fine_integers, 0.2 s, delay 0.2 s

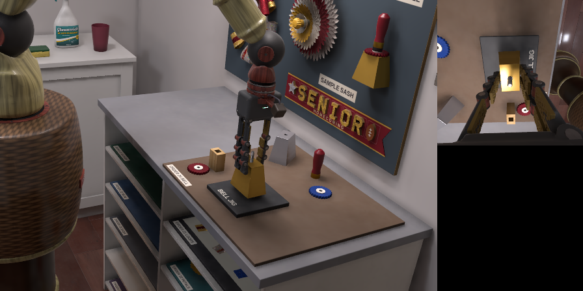R 615 -89 108, 0 0 -100, -90 -44 0, 39. Base. Camera 401 -1279 714, 10 90 -43, 99 -7 9
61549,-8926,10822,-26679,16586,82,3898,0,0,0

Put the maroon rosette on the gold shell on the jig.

61593,-8982,10863,-26677,16585,78,7315,6,5,0
